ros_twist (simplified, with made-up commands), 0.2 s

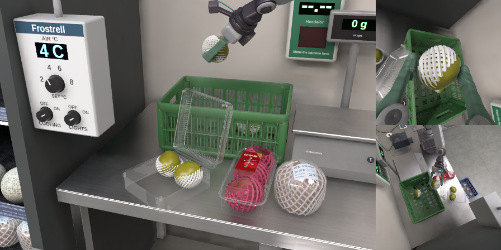R 599 -162 351, 62 -45 -64, -29 -89 35, 75. Camera 349 861 598, 29 -86 -42, -95 -31 -1

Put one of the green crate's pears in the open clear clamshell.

twist: {linear: {x: 0.069, y: 0.207, z: -0.035}, angular: {x: -0.34, y: 0.06, z: 0.64}}
gripper: {position: 0.072}
